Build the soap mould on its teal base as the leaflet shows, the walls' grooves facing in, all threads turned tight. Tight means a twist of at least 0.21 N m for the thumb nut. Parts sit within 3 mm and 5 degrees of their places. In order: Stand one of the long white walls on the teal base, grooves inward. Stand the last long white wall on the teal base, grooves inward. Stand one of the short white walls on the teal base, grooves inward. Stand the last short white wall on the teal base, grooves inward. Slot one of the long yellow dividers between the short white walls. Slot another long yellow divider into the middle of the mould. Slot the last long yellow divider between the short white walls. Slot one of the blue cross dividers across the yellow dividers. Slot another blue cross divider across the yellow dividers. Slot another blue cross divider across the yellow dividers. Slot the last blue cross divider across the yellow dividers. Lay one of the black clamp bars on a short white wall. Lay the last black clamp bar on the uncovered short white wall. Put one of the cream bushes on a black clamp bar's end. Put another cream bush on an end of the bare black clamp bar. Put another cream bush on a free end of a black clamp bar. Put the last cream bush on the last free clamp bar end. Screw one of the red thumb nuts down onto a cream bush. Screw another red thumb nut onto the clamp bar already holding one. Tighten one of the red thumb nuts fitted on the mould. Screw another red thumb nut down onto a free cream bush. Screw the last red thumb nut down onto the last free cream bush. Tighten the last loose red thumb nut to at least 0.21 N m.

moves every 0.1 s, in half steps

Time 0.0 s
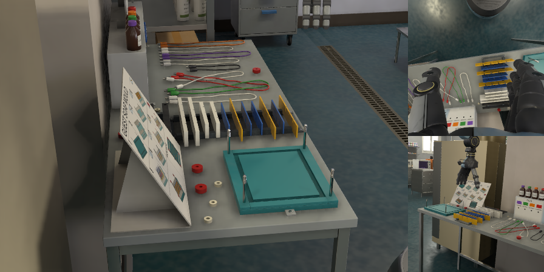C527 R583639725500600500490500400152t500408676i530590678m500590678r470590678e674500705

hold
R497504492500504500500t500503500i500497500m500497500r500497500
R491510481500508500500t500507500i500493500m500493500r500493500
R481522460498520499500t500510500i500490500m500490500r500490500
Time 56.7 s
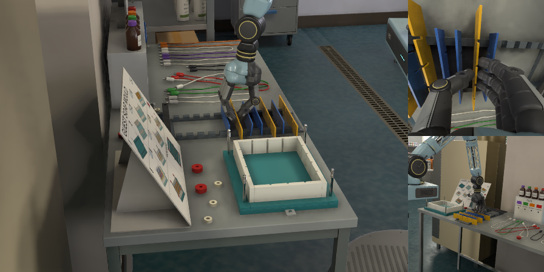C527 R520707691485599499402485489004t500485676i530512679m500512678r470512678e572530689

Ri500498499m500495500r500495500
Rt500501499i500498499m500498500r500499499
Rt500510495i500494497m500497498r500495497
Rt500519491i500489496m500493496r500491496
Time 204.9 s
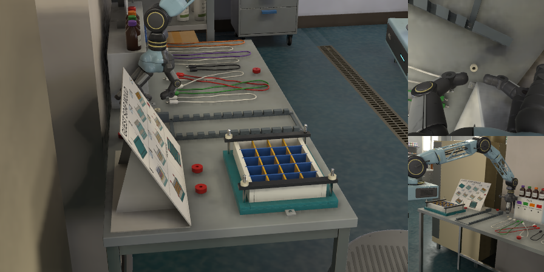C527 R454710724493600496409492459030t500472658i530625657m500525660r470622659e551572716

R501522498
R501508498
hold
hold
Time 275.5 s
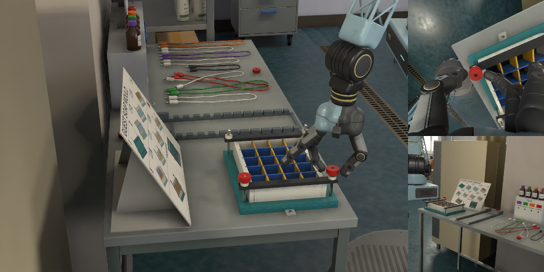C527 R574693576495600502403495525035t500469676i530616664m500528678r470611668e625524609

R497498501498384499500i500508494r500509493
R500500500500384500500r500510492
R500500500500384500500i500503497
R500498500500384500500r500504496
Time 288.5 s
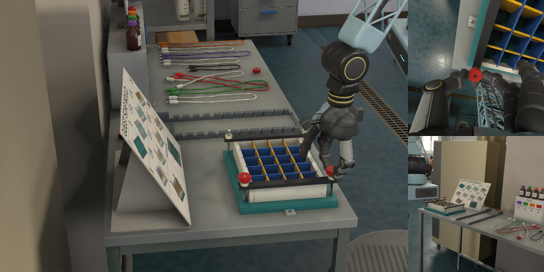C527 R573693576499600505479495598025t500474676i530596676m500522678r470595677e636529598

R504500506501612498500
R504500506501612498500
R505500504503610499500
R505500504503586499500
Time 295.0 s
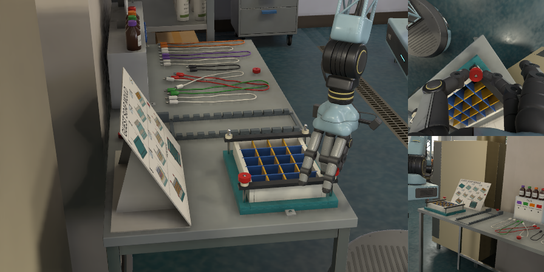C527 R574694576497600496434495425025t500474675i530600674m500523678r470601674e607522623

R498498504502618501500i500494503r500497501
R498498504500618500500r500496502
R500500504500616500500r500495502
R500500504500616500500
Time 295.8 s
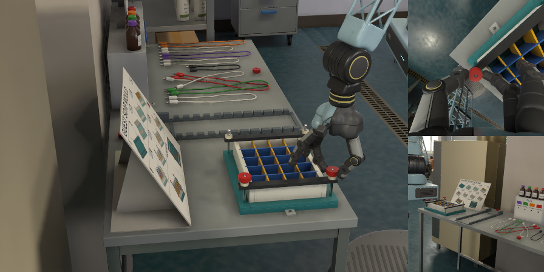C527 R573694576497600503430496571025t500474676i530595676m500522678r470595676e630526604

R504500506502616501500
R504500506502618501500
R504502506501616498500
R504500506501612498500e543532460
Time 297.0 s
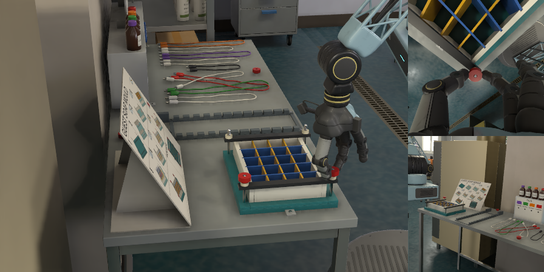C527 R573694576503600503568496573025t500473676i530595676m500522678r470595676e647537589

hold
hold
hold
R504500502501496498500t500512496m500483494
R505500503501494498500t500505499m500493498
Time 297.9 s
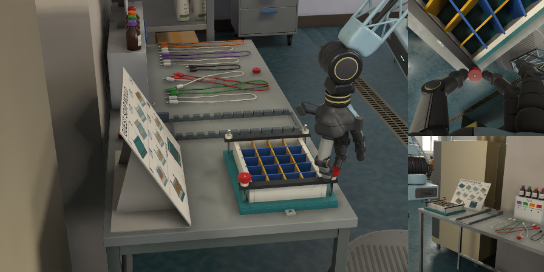C527 R574694576503600504556495583029t500471676i530595676m500523678r470595676e646537589

R501500503501416498500t500498500m500503500
R501498503500398500500t500497500m500504500
R502498501500388500500m500503500
R502498501500388500500i500502499r500502499
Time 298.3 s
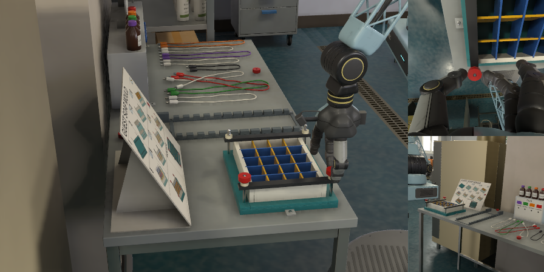C527 R574694576500600505499495600035t500468676i530595676m500527678r470595676e640532595

R500500500500388500500t500501500i500515492m500502500r500515492
R500500500500386500500i500517491r500519489
R500498500500384500500i500518489r500519488e457476540
R500498500498382499500i500514490r500514490
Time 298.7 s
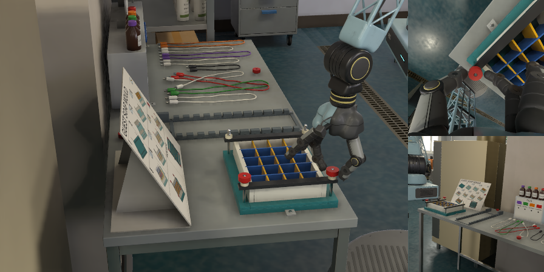C527 R574694576496600504421495561036t500469676i530613666m500528678r470614665e631527603

R500498500498382499500i500511491r500510492
R499500502498384499500i500509493r500507494
R499498502500384500500r500505496
R500498500500384500500i500503497
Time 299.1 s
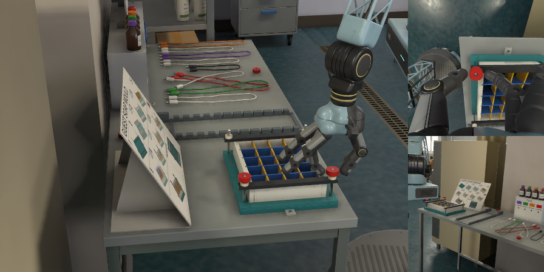C527 R574694576495600500402495483036t500469676i530624658m500529678r470624657e621523612

R500498500500384500500
R499500502498384499500i500501499
R499500502498384499500
R499500502499384497500
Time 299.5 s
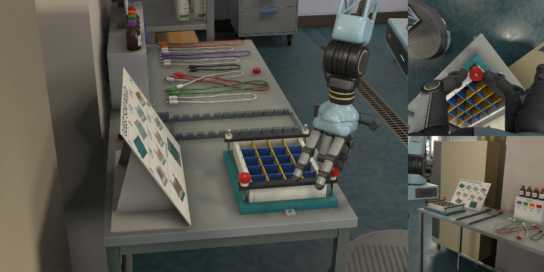C527 R574694576497600496445495416036t500469676i530625657m500529678r470625657e609522622

R500500500501384498500
R500500500500384500500
R499500502500384500500e443514546
R499500502500384500500
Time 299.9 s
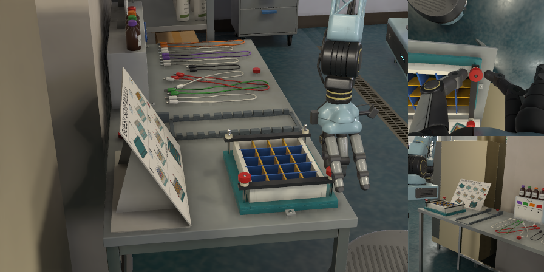C527 R574694576501600496524496403036t500469676i530625657m500529678r470625657e597524632

R500500500498384499500
R500500500499384497500
R499500502501386498500
R497500501500388500500
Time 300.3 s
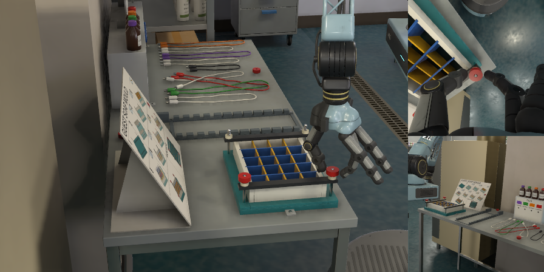C527 R574694576505600498587495451036t500469676i530625657m500529678r470624657e585529642

R502500501500390500500
R500500500500392500500
R499500502500420500500
R500502500500462500500
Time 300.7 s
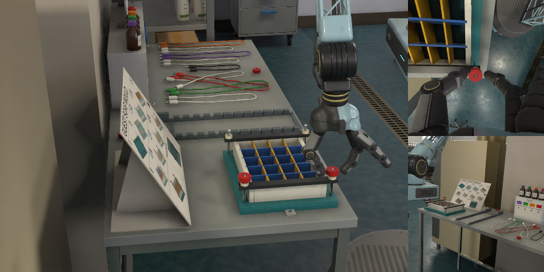C527 R574694576505600501599495513036t500469676i530625657m500529678r470624657e576535648

hold
hold
hold
Rt500503500m500497500
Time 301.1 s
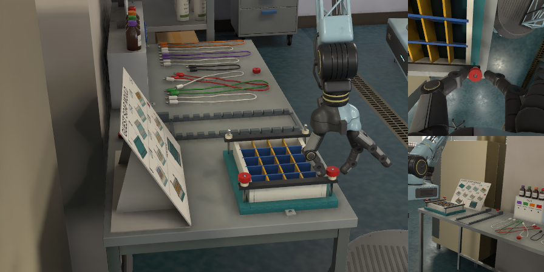C527 R574694576505600501599495513036t500469676i530625657m500529678r470624657e576535648

R499498502500504500500t500506500m500495500
Rm500495500
R500500500500504500500t500500499m500495500
R502500501500504500500t500502499m500499499
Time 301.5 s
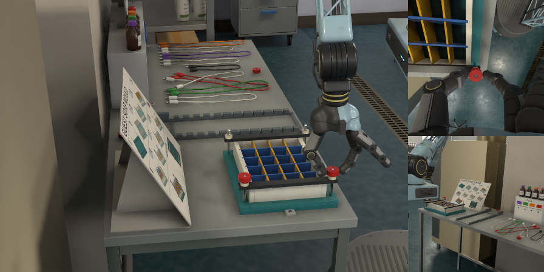C527 R574694576505600501599495511029t500472676i530625657m500524678r470624657e576535648

R502500501500508500500t500511496i500497503m500486495r500497503
R502500501500530500500t500520493i500493506m500474489r500493506
R500498500500556500500t500526490i500493506m500466484r500493506
R502498501500582500500i500492506r500492506
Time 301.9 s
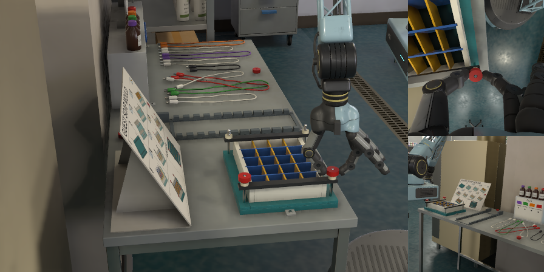C527 R574694576505600500599495484025t500474675i530619662m500522677r470618662e578533647

R502498501500600500500i500492506r500492506
R502498501500610500500i500492506r500492506
R500498500500612500500i500492505r500492505
R500498500500614500500t500523491i500492505r500492505e561472454
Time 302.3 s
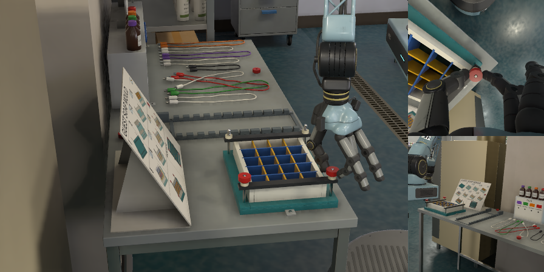C527 R574694576504600496561495421025t500475675i530609669m500523677r470608669e587528640

R500498500500616500500i500492505r500492505
R500498500500616500500i500492505m500466484r500492505
R500498500500616500500
R499498502500616500500
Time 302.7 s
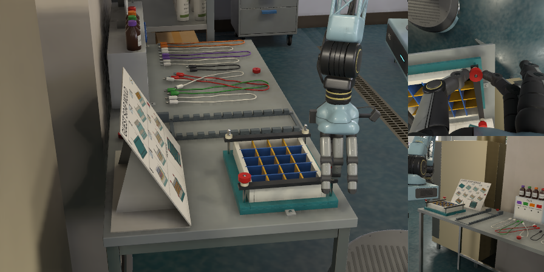C527 R574694576500600495484495401024t500475675i530601674m500523677r470600674e599524630

R499498502502618501500
R499498502502618501500
R501498503500616500500
R501498503500616500500
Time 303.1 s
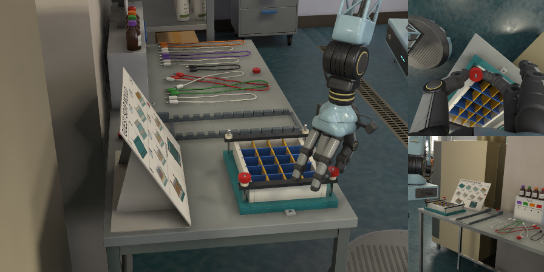C527 R574694576497600497417495445024t500475675i530600675m500523677r470600675e611523620

R500498504502616501500
R500498504502614501500
R500500504502610501500
R500500504500596500500
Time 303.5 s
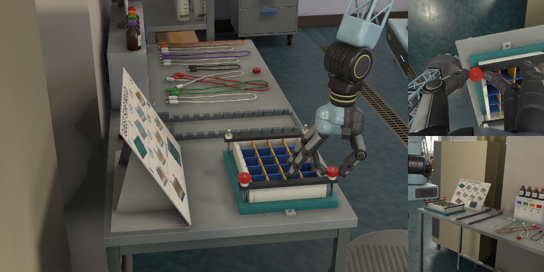C527 R573694576496600501402496520024t500475675i530600675m500522677r470600675e622524611

R500498504502580501500
R502498505502566501500
R502500505502558501500
R502500505501554498500
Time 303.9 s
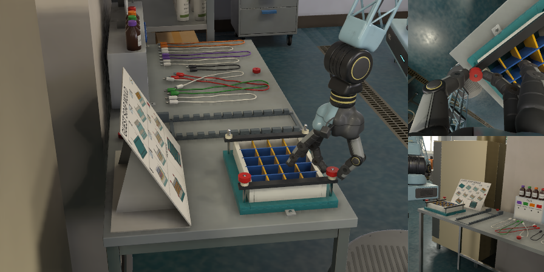C527 R573694576496600503422495562024t500475675i530600675m500522677r470600675e629526605

R502500505501552498500
R502500505500552500500
R502498505502552501500
R502498505503554499500
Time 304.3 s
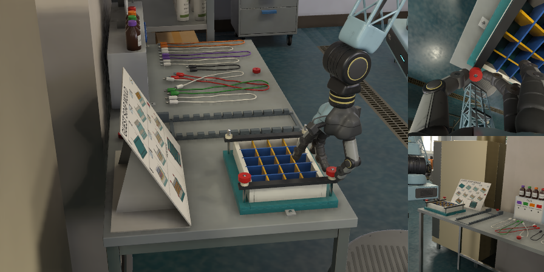C527 R573694576497600504450495586024t500474676i530600675m500522677r470600675e634528601

R502500505501554498500
R504500506500554500500
R504500506500552500500e526514477
R504500506503554499500
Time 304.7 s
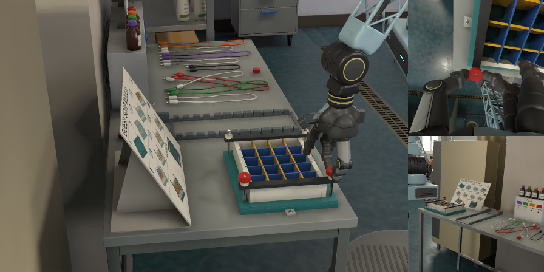C527 R573694576499600504485496599024t500474676i530600675m500522677r470600675e638531597

R503500504503554499500
R502500505501554498500
R504500506500554500500
R502500505500554500500
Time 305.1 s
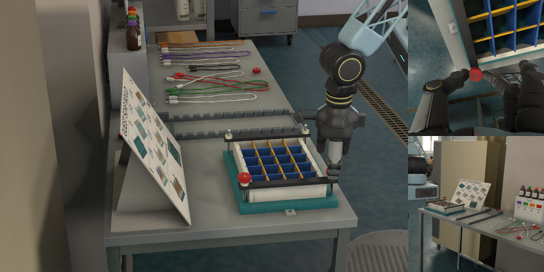C527 R573694576501600504523496597024t500474676i530600675m500522677r470600675e642534593

R505500504502554501500
R502500505501554498500
R502500505501554498500
R502500505501544498500
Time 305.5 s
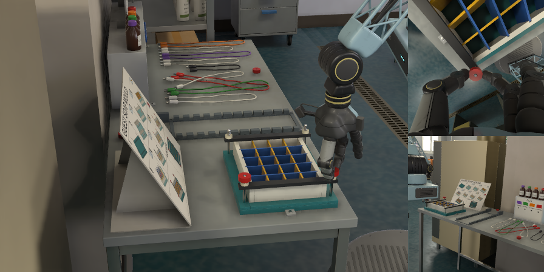C527 R574694576503600504556495583024t500474676i530600675m500522677r470600675e645536590

R502500505502530501500
R502500505500522500500
R502498501500492500500
hold
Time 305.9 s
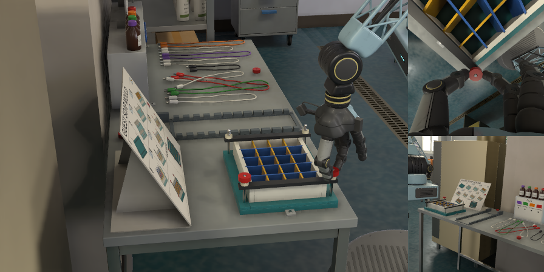C527 R574694576503600504560496580024t500474676i530600675m500522677r470600675e646537589

hold
hold
hold
R499498502500512500500
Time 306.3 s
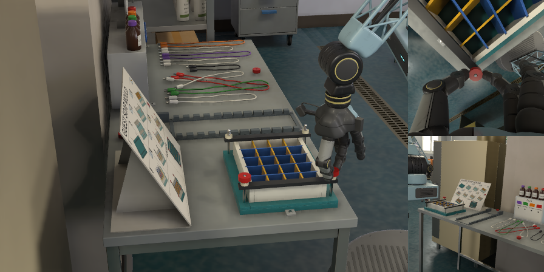C527 R574694576503600504559495580024t500474676i530600675m500522677r470600675e646537589

R499500502500524500500
R499500502500520500500
hold
hold
R502498501
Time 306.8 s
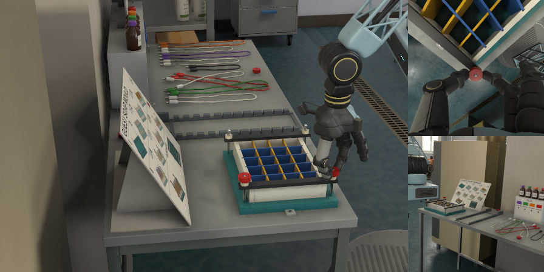C527 R574694576503600503567495574024t500474676i530600675m500522677r470600675e646537589

hold
Rt500512496m500483494
Rt500501500m500499500
R499498502500500500500t500499500m500501500
R499500502500498500500
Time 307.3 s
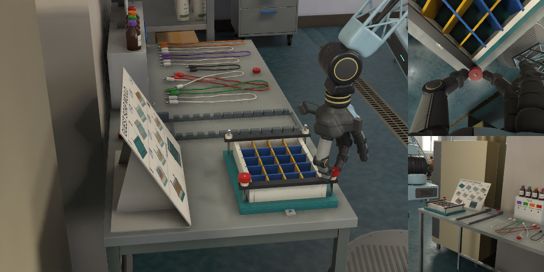C527 R574694576503600503566495575028t500472676i530600675m500524678r470600675e647537589

R499500502500496500500t500500499
R502500501500496500500t500499500m500500499
R500490500t500496500i500502499m500505500r500502499
R497476501t500493500i500513492m500508500r500513492
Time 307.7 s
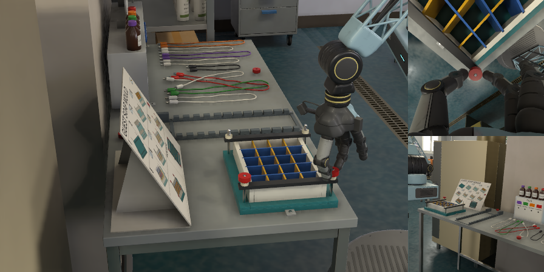C527 R573693576503600504565495576033t500470676i530601674m500526677r470601674e646537589

R491458500500486500500i500515491r500519488
R480448500500460500500t500497500i500514491m500504501r500518488
R470448497500430500500i500511492r500511491
R467458496500406500500i500507494r500507494e470468537
